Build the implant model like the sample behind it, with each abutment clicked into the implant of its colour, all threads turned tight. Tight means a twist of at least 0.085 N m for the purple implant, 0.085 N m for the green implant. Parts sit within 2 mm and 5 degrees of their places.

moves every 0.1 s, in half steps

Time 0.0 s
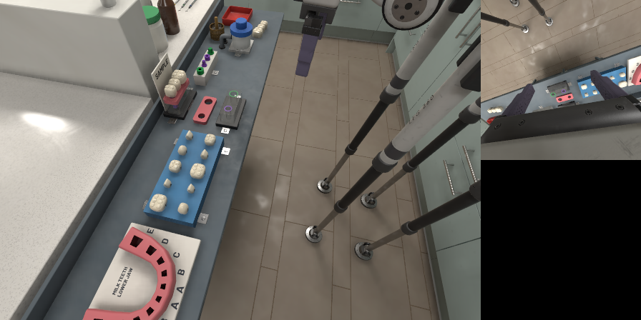C558 R531563349500600500463500407110e521525437

R500500500500500500460
R490506510500496500460
R474516528500492500460
R454528550500476500460e522532552
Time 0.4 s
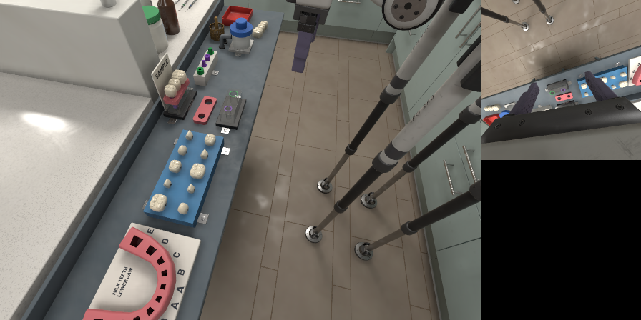C558 R528564351500600500466500406090e521527439

R440536565500454500460e534532566
R431540574501434502461e544530572
R429542575501424502500e548524567
R429544575501418502500e556506561
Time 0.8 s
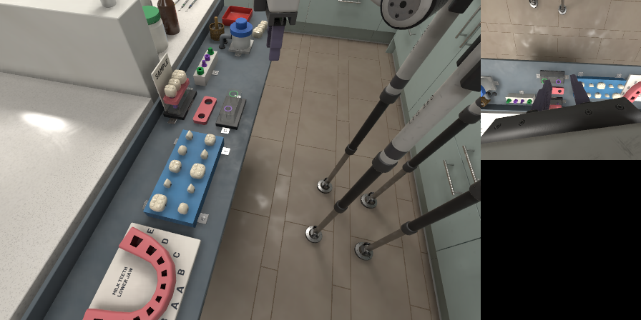C558 R514573367500600500511500401037e529533453

R427542576500416500500e547518552
R427542576500416500500e543518545
R427542576500418500500e532532537
R427542576501418502500e524544532
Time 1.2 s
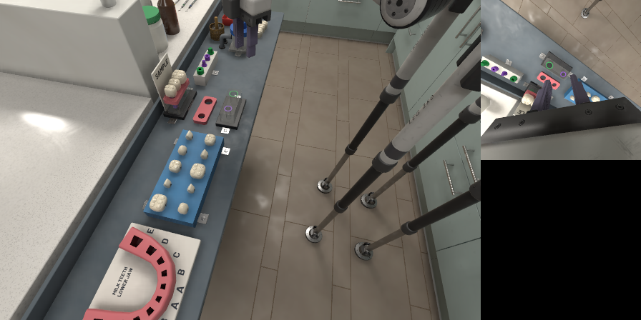C558 R499582382501600500563499422037e538537462

R429542575501418502500e517558527
R429544575501416502500e520530521
R427542576501416502500e521514518
R427540576501418502500e514518513
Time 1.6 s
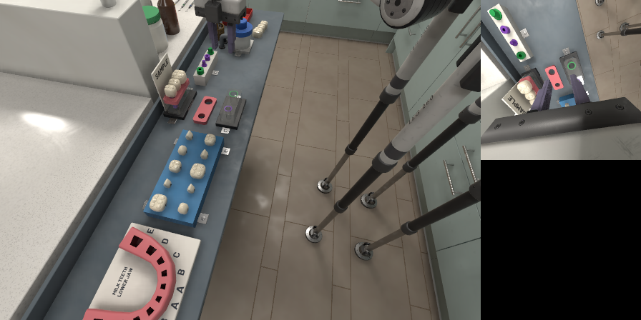C558 R485591398500600500595499468037e542544467

R429542575501418502500e504532507
R428548573501418502500e501542506
R431556570501416502500e496542502
R440566562501424502500e496540500
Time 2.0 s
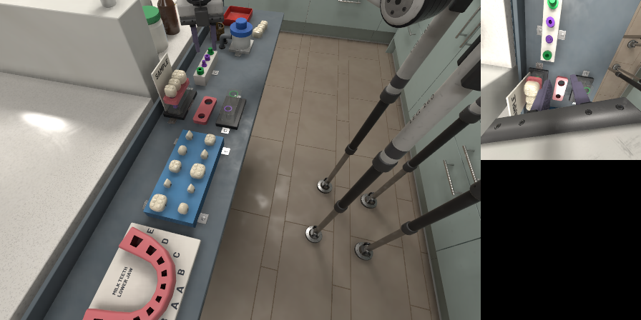C558 R472601412500600500597500524037e542552468

R450578550501436502500e495542498
R465578533500458500500e496540497
R479566516500478500500e495534496
R491542505e500520500
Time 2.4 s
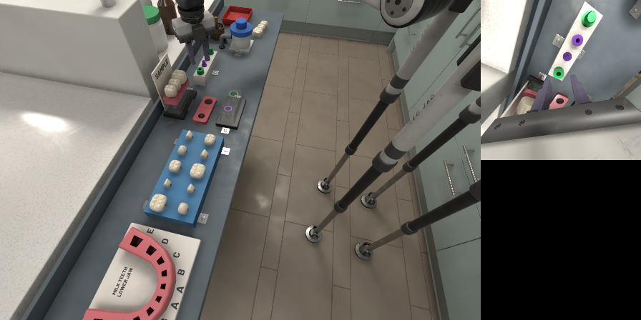C558 R466614419501600500588499547037e542559468

hold
hold
hold
hold
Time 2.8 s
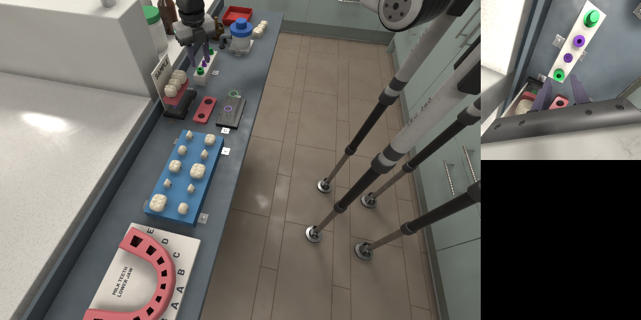C558 R465616419500600500588500548037e542560468

R496520500500496500500e499502498
R492536502500490500500
R494542501
R498536501500494500500
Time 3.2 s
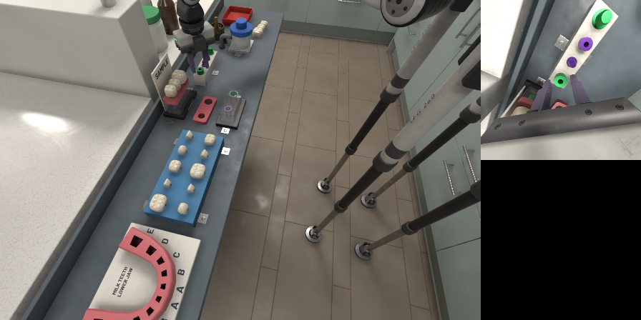C558 R464623419500600500586500552037e541562467

R498520501
hold
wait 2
R500498500500500500480
hold
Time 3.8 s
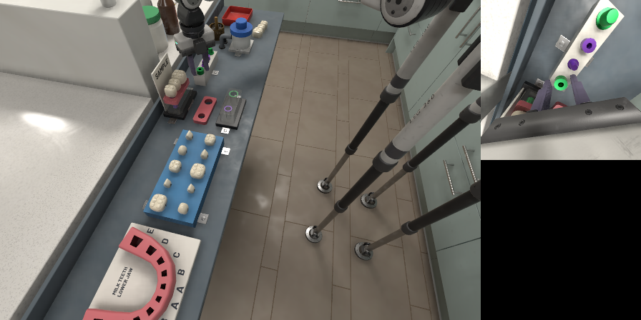C558 R464624419500600500585500553037e541564467

hold
hold
hold
hold
R500488500
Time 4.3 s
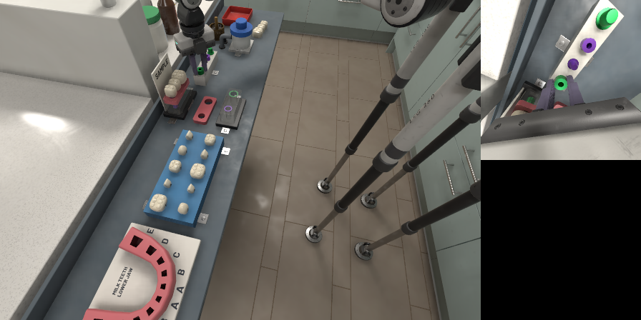C558 R464624419500600500585500553024e541564467

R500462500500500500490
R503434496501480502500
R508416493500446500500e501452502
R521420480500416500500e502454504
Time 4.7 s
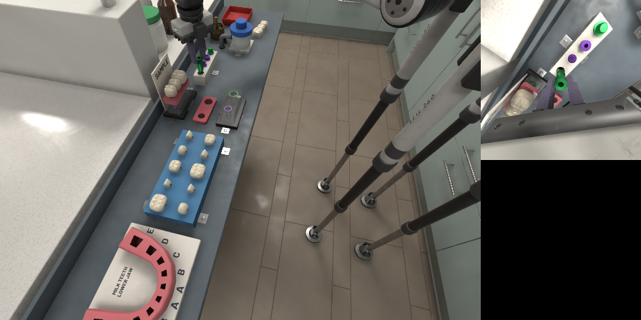C558 R465611418500600500571500571024e541558467

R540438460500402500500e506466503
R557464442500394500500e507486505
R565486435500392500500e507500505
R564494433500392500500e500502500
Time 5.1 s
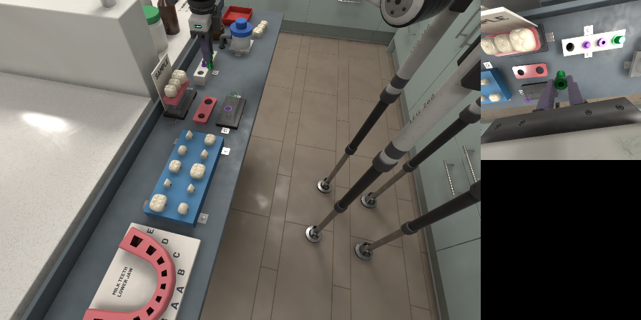C558 R474604409500600500515500599024e543554468

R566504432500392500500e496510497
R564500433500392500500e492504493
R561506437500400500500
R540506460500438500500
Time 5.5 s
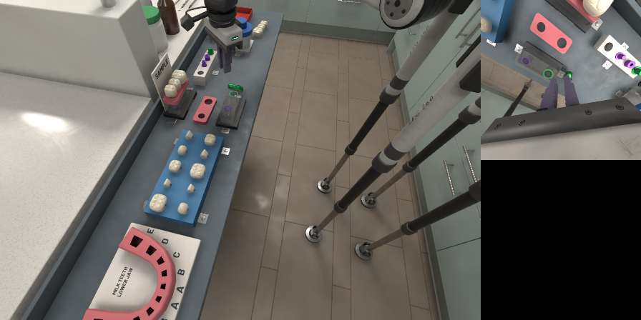C558 R489605394499600500440499580014e542555468

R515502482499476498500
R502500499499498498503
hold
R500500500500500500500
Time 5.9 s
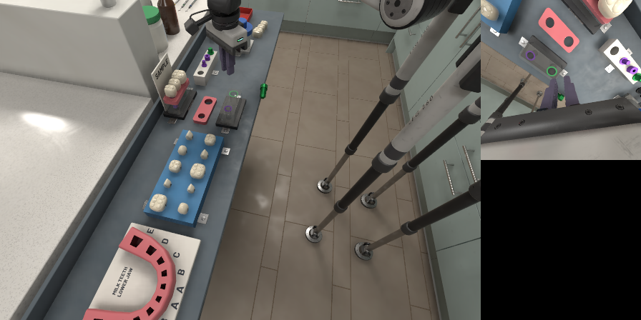C558 R489605393500600500437500577014e541556467

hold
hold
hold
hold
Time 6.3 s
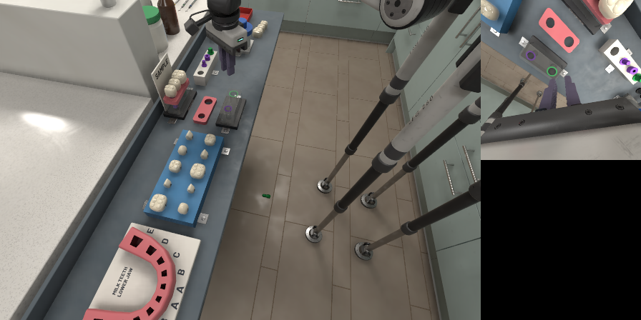C558 R489605393500600500436500577017e541556467

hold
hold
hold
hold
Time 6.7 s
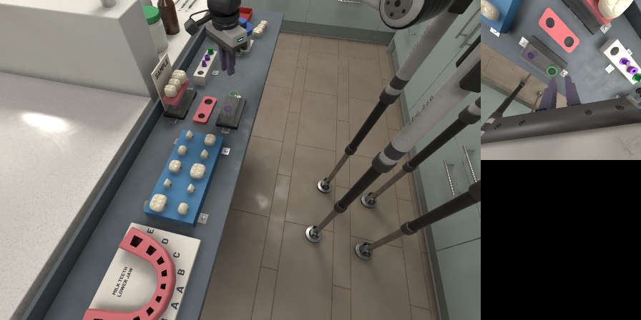C558 R489605393500600500437500577017e541556467

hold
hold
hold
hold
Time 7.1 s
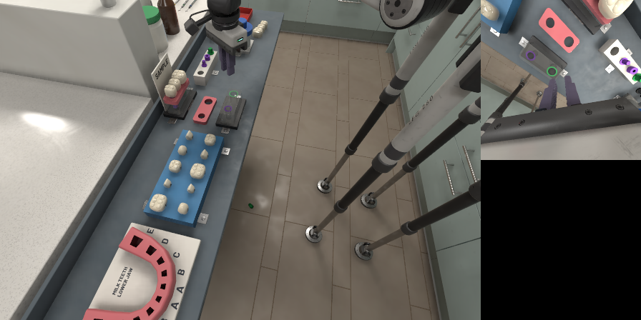C558 R489605393500600500437500577017e541556467

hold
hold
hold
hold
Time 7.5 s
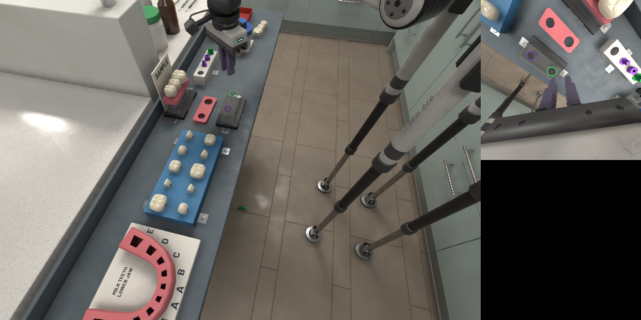C558 R489605393500600500437500577017e541556467

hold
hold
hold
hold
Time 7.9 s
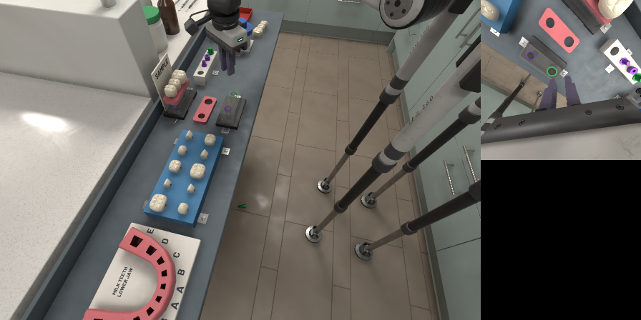C558 R489605393500600500437500577017e541556467

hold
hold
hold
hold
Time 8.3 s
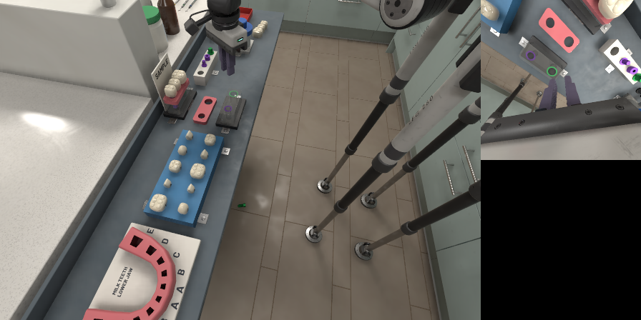C558 R489605393500600500437500577017e541556467

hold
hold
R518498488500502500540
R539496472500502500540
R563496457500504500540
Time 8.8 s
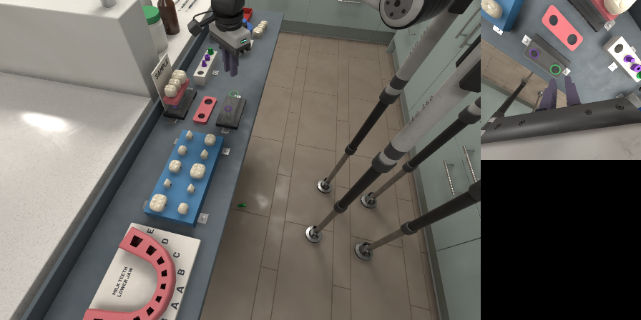C558 R492605392500600500437500578017e541556467

R574494448500508500540e492490493
R583494443500510500530e484486488
R586494440502510499500e477486483
R586492440499510498500e472488479
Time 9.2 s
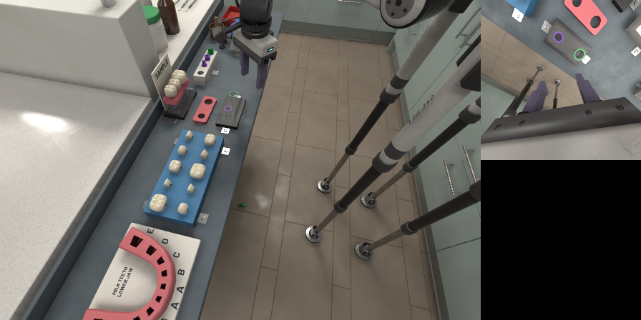C558 R506603381499600500441500581057e538553465

R585496442499510498500e469486472
R581490444499510498500
R580496445500508500500
R562494455500506500500
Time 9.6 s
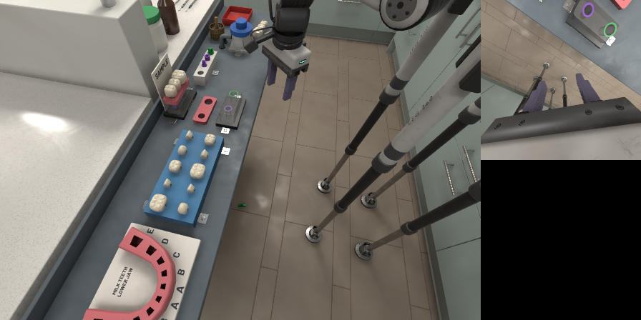C558 R525602368499600500448500585057e531551459

R545496469
R525498484
hold
hold
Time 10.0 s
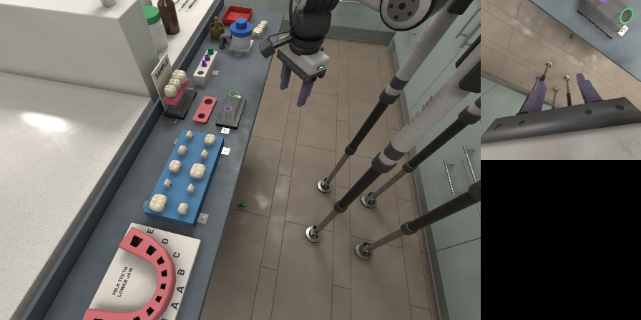C558 R531602364499600500449499586060e527549454

hold
hold
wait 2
R497508499499500498500
R493520499496500497500
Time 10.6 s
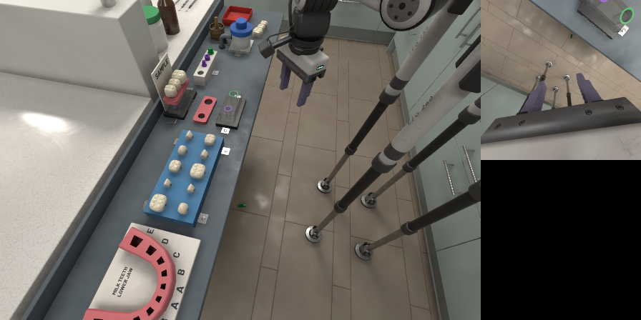C558 R531602364500600500449500586060e527550455

R488536500494500497500
R488550500492498498500
R487566498489498497500e518580515
R491578496488498495500e524600519
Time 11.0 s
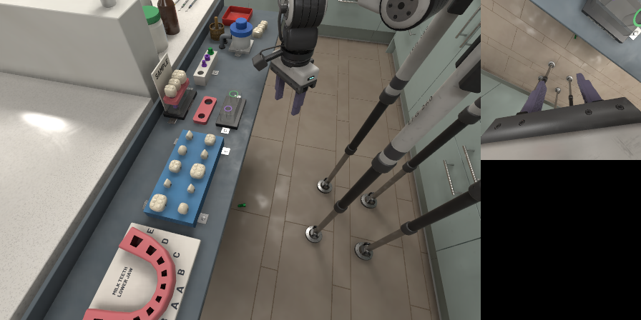C558 R529612364502600495448506585060e529560457

R495588491486496496500e531612515
R504594486485494497500e541614508
R513600477485492497500e545618503
R522600470484490500500e552618495
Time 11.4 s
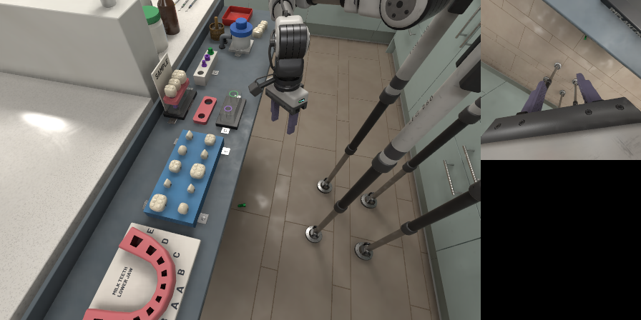C558 R529630361506599485445516582060e537583459

R531594460482490501500e556616486
R538586452483488502500e558614482
R540574448483488502500e558602473
R543564445484488504500e556592469
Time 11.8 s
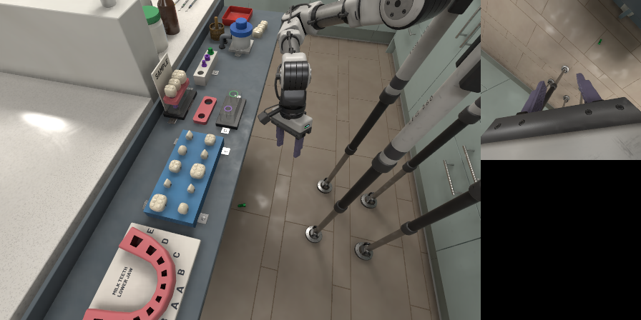C558 R536647354507597476439523576060e548605456

R540550444484490504500e553580469
R538538445487490505500e545568469
R531526453489490504500e538552470
R526518463491492505500e529538478
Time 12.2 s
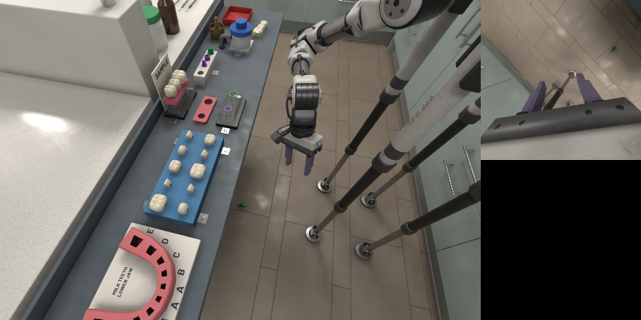C558 R544656343507594467433529568060e557619449

R514510476493496504500e520524487
R508504489e510510493
hold
hold
